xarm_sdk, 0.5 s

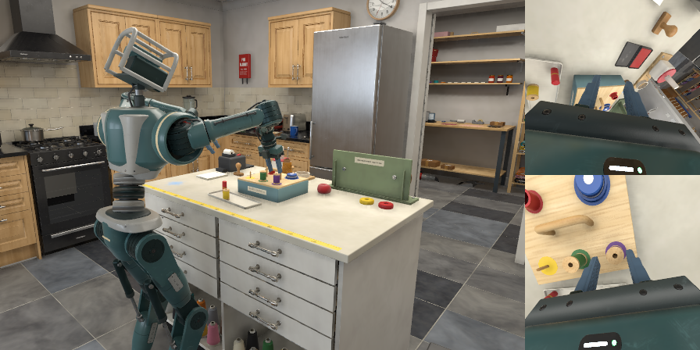R 577 -186 141, 31 -1 -95, 1 -100 1, 46. L 544 198 199, 50 -26 -83, 87 19 46, 40. Base. Camera -676 -1271 512, 71 66 -23, 68 -73 0
right.set_servo_cartesian([577.0, -185.9, 140.7, 179.2, -18.3, 1.1])
right.set_gripper_position(352)
left.set_servo_cartesian([543.8, 197.5, 199.0, 151.0, 18.4, 92.3])
left.set_gripper_position(312)
base.move(0.0, 0.0, 0.0)

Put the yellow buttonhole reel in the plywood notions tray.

right.set_servo_cartesian([501.8, -118.8, 133.2, 179.3, -18.3, 1.1])
left.set_servo_cartesian([543.7, 197.6, 198.9, 151.0, 18.4, 92.3])
